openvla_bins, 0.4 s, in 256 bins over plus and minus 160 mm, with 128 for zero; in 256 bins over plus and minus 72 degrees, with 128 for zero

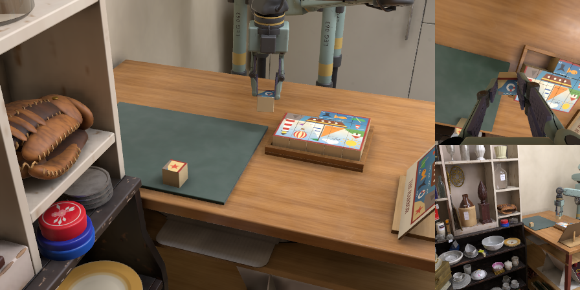R 110 -129 1254, 0 86 51, 100 5 -9, 37. Base. Camera 657, -1 -86 -52

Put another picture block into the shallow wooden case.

187 125 150 128 146 139 68 128 128 128
